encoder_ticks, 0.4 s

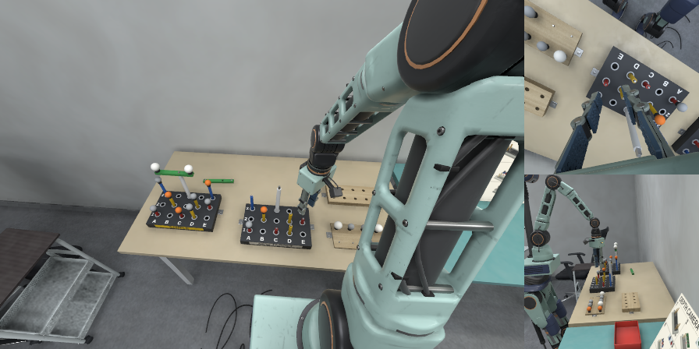R joints 2 16 4 129 -1 35 -41, 390 13 184, 0 0 -100, -70 72 1, 38. Torso joints 422. Base. Camera -1 141 758, 67 5 -74, 7 -100 0
2068,2236,2094,3516,2031,2443,1582,38,422,0,0,2048

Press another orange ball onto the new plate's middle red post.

2216,2271,2064,3529,2036,2394,1403,38,422,0,0,2048
